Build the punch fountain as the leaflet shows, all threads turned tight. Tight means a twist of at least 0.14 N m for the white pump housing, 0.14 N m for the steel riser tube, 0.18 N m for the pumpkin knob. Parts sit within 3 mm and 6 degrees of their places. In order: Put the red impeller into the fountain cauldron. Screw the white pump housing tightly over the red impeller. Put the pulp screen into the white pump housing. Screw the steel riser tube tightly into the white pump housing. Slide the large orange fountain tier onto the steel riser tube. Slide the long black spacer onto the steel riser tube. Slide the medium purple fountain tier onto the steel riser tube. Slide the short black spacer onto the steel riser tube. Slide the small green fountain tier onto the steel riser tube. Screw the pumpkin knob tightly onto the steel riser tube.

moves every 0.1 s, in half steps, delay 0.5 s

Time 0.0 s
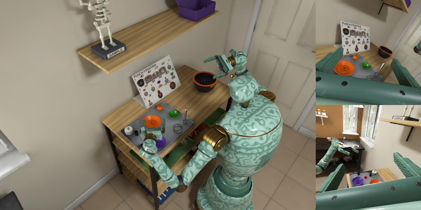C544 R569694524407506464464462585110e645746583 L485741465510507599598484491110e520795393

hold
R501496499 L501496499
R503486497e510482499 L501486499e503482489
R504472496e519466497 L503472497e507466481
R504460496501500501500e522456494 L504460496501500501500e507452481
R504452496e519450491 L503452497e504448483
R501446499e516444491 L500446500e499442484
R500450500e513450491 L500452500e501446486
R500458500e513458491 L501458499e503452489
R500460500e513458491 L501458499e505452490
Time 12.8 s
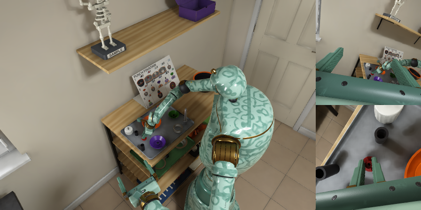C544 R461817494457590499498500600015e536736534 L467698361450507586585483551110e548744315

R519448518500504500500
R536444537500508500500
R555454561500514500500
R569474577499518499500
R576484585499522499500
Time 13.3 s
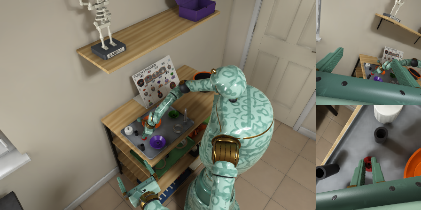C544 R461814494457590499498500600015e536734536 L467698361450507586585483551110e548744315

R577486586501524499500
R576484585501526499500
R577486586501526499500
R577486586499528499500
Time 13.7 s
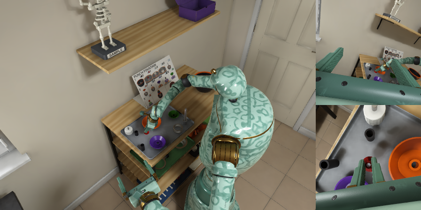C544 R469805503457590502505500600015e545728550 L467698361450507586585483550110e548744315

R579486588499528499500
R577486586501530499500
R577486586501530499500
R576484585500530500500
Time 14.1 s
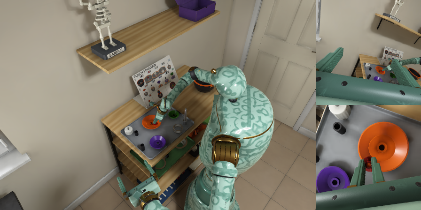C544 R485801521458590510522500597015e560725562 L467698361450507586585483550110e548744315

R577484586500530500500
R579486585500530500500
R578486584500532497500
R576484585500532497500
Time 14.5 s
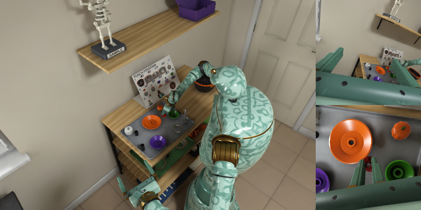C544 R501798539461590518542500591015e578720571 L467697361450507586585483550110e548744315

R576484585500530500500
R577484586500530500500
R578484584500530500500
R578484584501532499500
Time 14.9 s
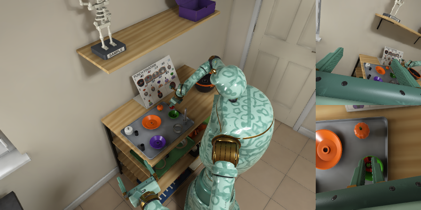C544 R518795557466590526561501579015e596713574 L467697361450507586585483550110e548744315

R578484584501530499500
R578486584500530500500e558476483
R578486584500530500500e553482482
R578484584500530500500
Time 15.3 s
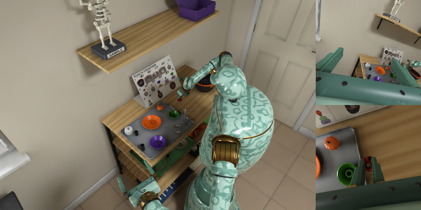C544 R534792575473591532577501564015e612706573 L468697361450507586585483550110e548744315

R578482584500528500500
R578484584501526499500
R578484584501526499500
R576484582500524500500e522494488
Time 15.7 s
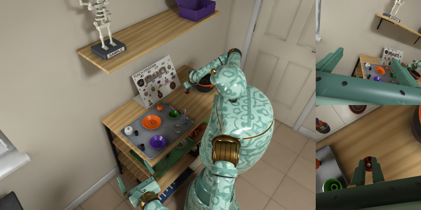C544 R550789592480591537589501545015e624700569 L467698361450507586585483550110e548744315

R576484582500524500500e520498490
R578486584501524501500
R575494581503522500500
R566514570501516499500
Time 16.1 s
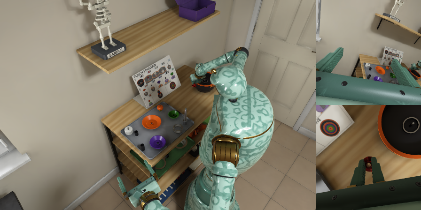C544 R567786610489591540596500527015e631696566 L467697361450507586585483550110e548744315

R551534557501510499500
R531544534
R512540513
R503524500500500500500
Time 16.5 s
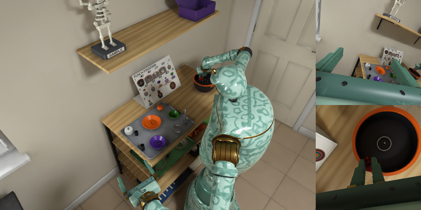C544 R583783627495591542600501509015e634696565 L468697361450507586585483550110e548743315

hold
hold
hold
R500500500
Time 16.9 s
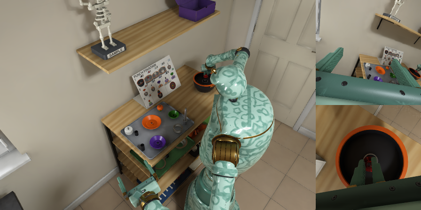C544 R592790637498591542600500503015e629698567 L467697361450507586585483550110e548743315

R499504501
R496508501
R496510501
R497510500
R499510501
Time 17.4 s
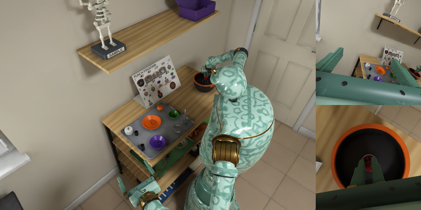C544 R593792637498591542600500503015e629698567 L467697361450507586585483551110e548743315

R499510501
R500512500
R500512500
R500510500
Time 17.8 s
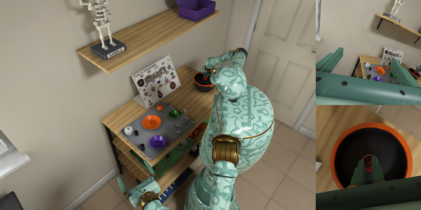C544 R592794637498591542600500503015e627699568 L467697361450507586585483551110e548743315

R500510500
R501510499
R501510499
R500510500
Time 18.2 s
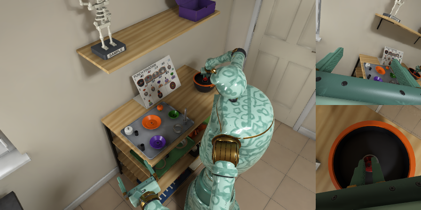C544 R592796637498591542600500503015e626700569 L467697361450507586585483551110e548743315

R501512501
R501512501
R501510501
R501510499
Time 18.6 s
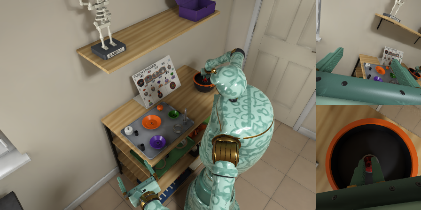C544 R592798637498591542600501503015e624701569 L467697361450507586585483551110e548743315

R501512499
R501512501
R501510501
R500500500
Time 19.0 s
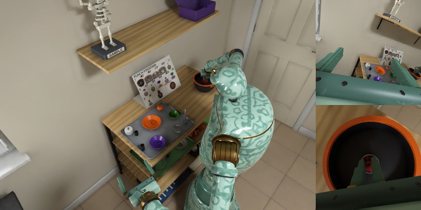C544 R591801637498591542600501503015e623702570 L467698361450507586585483551110e548743315

R503498500
R501498501
hold
hold
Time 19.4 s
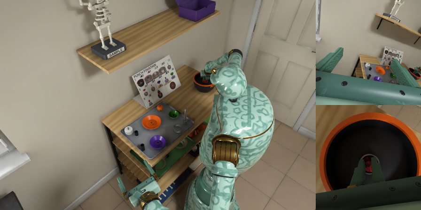C544 R591803637498591542600501503015e621703571 L467698361450507586585483551110e548743315

hold
R501500501500500500517
hold
hold
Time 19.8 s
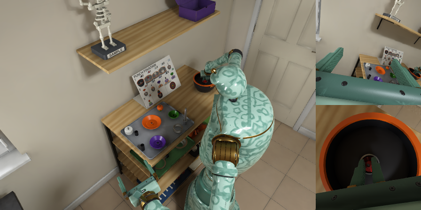C544 R591803637498591542600500503015e622702570 L467698361450507586585483551110e548743315

hold
R501498499
R501486499
R499468499
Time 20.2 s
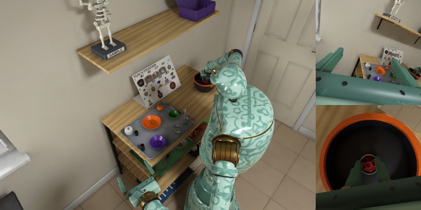C544 R592803637498591542600500503032e622702570 L467697361450507586585483550110e548743315

R488454492500498500500
R474446483499496499500
R448464463496490498500
R424490448493484495500
R410504438492480494500
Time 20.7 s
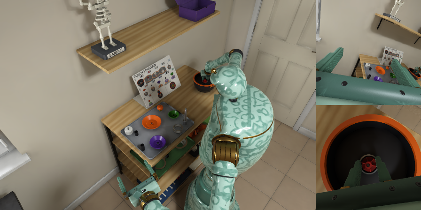C544 R592800637498591542600500503032e624701570 L467697361450507586585483551110e548743315

R407506435490478495540
R409506434490476495540
R412506434490476495540
R410504436490474495540
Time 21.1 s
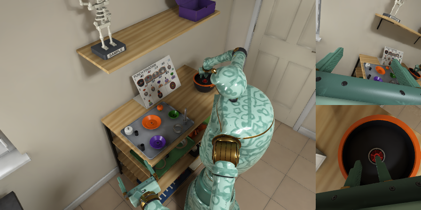C544 R582792630497592540599499510032e626699569 L468697361450507586585483551110e548743315

R407504435489472494540
R409506434489472494524
R409506434489472494500
R410504436489472494500
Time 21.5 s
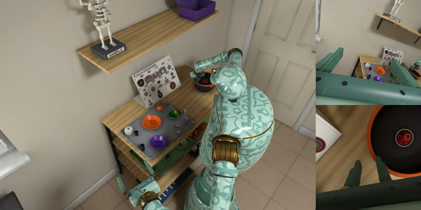C544 R562794617495594533596496526032e619702571 L468697361450507586585483551110e548743315

R410504436489472494500
R409504434490474495500e429518502
R410504433490474495500
R410502436489472494500
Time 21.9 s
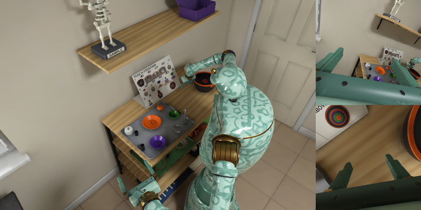C544 R543795603493597525589494546076e608707574 L467697361450507586585483551110e548743315

R412504434489472494500
R411504437490474495500
R411504437490476495500
R411502437490476495500
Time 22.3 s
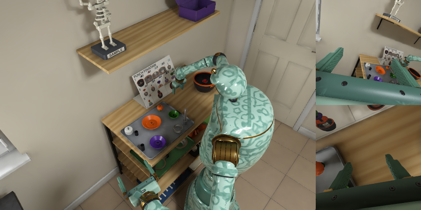C544 R524796590494598516578495563076e593711574 L467697361450507586585483551110e548743315

R413502436492478497500
R417502440492480497500e414512459
R426502448495484497500e422508458
R446502460496488498500
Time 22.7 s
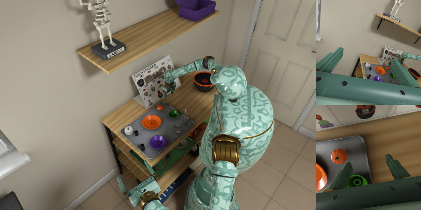C544 R505797576496600508564497577076e575716570 L467697361450507586585483551110e548743315

R466502474499492499500
R484500488
hold
hold
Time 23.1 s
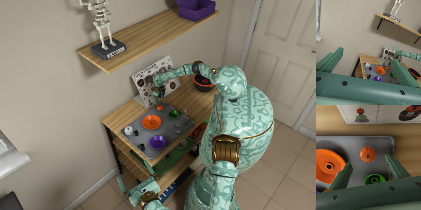C544 R487797564499600501552500585076e557719562 L467698361450507586585483551110e548743315

hold
hold
B501502500
B504507500
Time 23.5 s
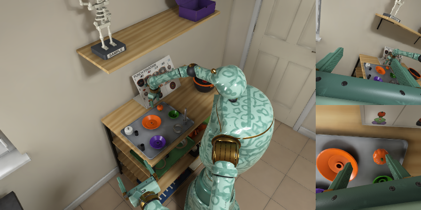C544 R482798560500600501549500587076e552720558 L467697361450507586585483551110e548743315

B509515500
B514523500
R497498497500500500500 B519532500
R497498497 B522538500
B525543500
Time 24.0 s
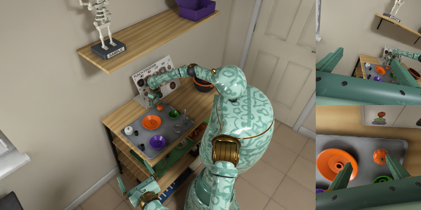C544 R482798560499600500549500587076e551720558 L467697361450507586585484551110e547743314

B528548500
B530551500
B530551500
R499500499 B529549500
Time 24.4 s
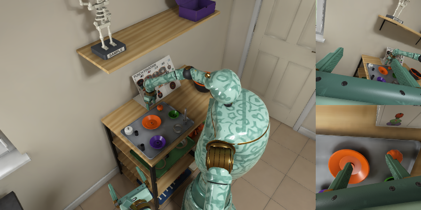C544 R472798549499600500549500587076e541720548 L456697350450507586585483551110e537743304

B528548500
B526544499
B523539500
B519533500
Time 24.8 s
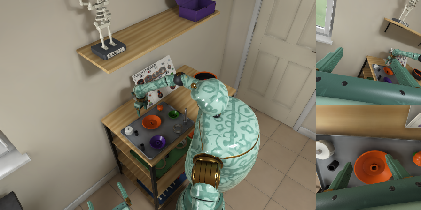C544 R454798532499600500549500587076e524720531 L439698333450507586585483551110e520743287

B515526500
B510518500
B505509500
hold
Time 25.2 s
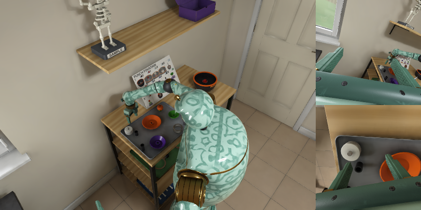C544 R439798517499600501549500587076e508720516 L423698318450507586585483550110e504743272

hold
hold
hold
hold
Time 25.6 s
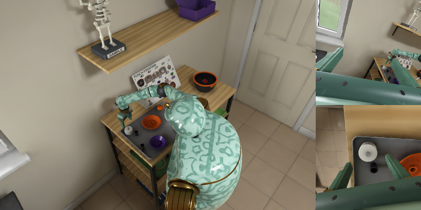C544 R432798510499600501549500587076e502720509 L417698311450507586585483550110e498743266

hold
hold
hold
hold
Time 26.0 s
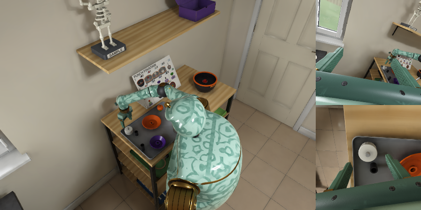C544 R432798511499600500549500587076e502720509 L417697312450507586585483550110e498743266

R501516499
R503534497
R502550496
R502554496
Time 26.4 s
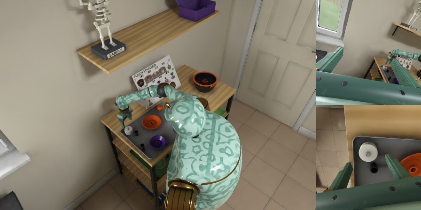C544 R432798511499600500549500587076e502720509 L417697312450507586585483550110e498743266

R503554497501500499500
R501548499
R500538500
R500530500
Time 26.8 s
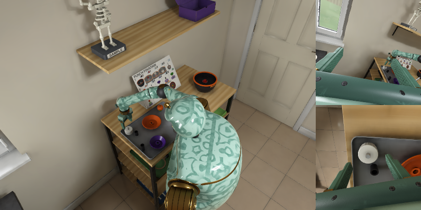C544 R433804510499600500549500587076e501723507 L417697312450507586585483550110e498743266

R500516500
hold
hold
R501498499500500500460
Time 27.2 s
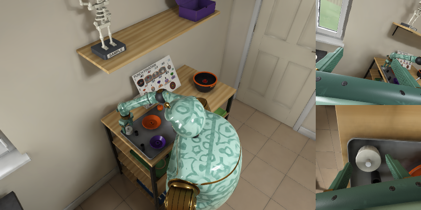C544 R433814510500600501549499587076e499729503 L417698312450507586585483550110e498743266

R501498499500500500460
R501500501500500500460
R501500501500500500490
R500500500500500500490
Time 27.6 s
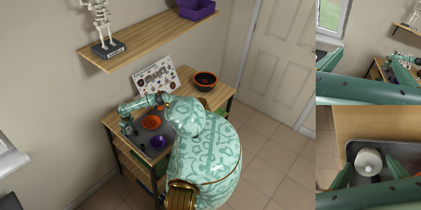C544 R433816510500600501549499587076e498731502 L417698312450507586585483550110e498743266

R500500500500500500490
hold
hold
hold
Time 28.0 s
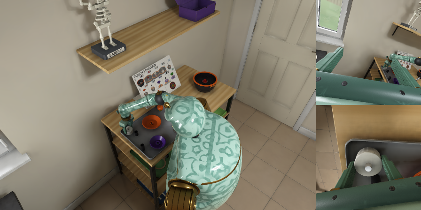C544 R433816510500600501549499587058e498731502 L417697312450507586585483550110e498743266

hold
R500482500
R504464502
R520446514500504500500
R544442528500508500500e550458552
R568452546499514501500e569458559
R586468557497520500500
R594480563499524499500
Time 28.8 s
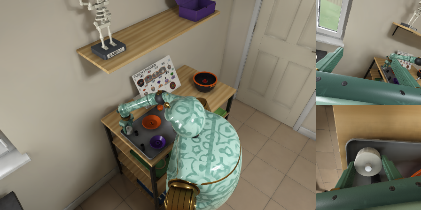C544 R433813510500600501549499587058e499729504 L417698312450507586585483550110e498743266

R594480563499526499500
R594480563499528499500
R593480562499528499500
R593480562500528500500
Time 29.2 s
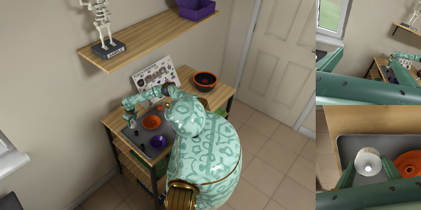C544 R446803519499600501557500582058e513721515 L417697312450507586585483550110e498743266

R593478562500528500500
R593480562500528500500
R591480563499530499500
R593480565500530497500
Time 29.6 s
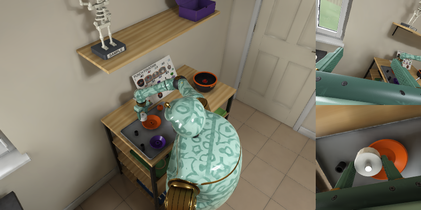C544 R465800532500600500572500569058e532716523 L417698312450507586585483550110e498743266

R591480563501528499500
R590480562500528500500
R591478563500528500500
R591480563500526500500
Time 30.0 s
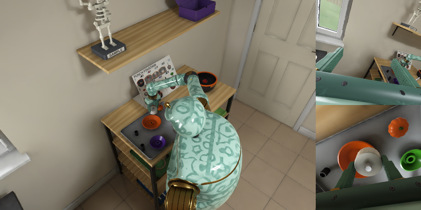C544 R485795545499600500585500553058e548710525 L417697312450507586585483550110e498743266

R590480562500524500500
R586480557501520499500
R576484552501518499500
R557488540501512499500
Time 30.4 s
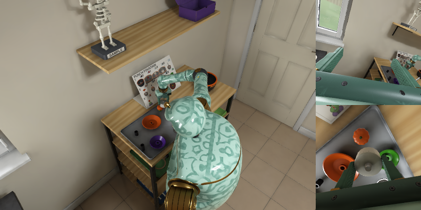C544 R504791558500600500594500534058e560705524 L417697312450507586585483550110e498743266

R534492523500508500500e511502498
R516496509
R505498503
hold
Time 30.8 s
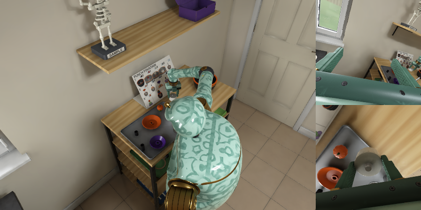C544 R522787570500600501598500519058e568702522 L417697312450507586585483550110e498743266

hold
hold
hold
hold
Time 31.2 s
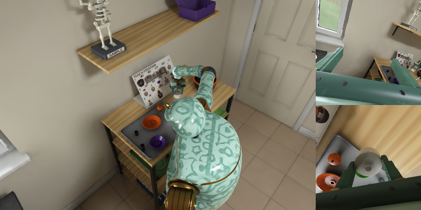C544 R527786573500600501599500515058e569702522 L417697312450507586585483550110e497744266

R499500499
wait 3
B499499500
B498496500
B495492500
B493488500
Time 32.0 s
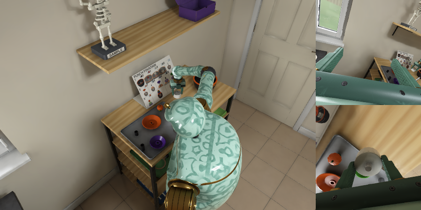C544 R527787573500600501599500515058e569702522 L417697312450507586585483550110e497744266

B490484500
B488480500
B485476500
B483473500
B482470500
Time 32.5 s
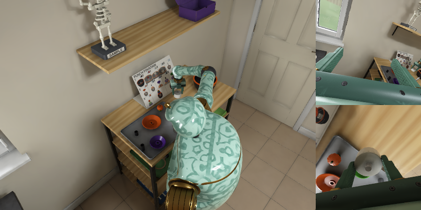C544 R528786575500600501599500515058e571702524 L419698313450507586585483550110e500744268

B480467500
B479465500
B478463500
B477461500
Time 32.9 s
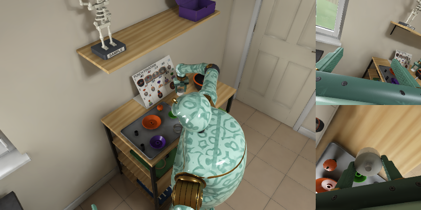C544 R536786582500600501599500515058e580702532 L426698320450507586585483550110e508744276

B476461500
B475461500
B475460500
B476461500
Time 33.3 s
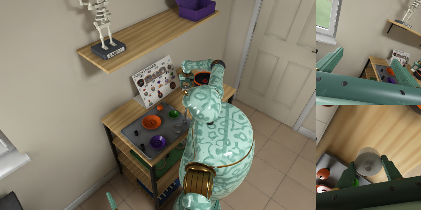C544 R548786593500600501599500515058e592702544 L438698332450507586585483550110e520744287

B477461500
B478463500
B479465500
B480467500
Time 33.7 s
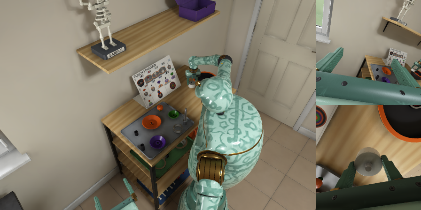C544 R562787607500600501599500515058e606702557 L453697345450507586585483550110e534744301

B481470500
B483473500
B486477500
B488480500
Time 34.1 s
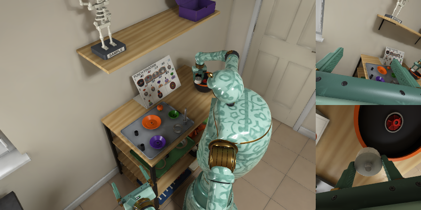C544 R576787620500600500599500515058e619702570 L466697358450507586585483550110e548744313

B490484500
B492488500
B495492500
hold
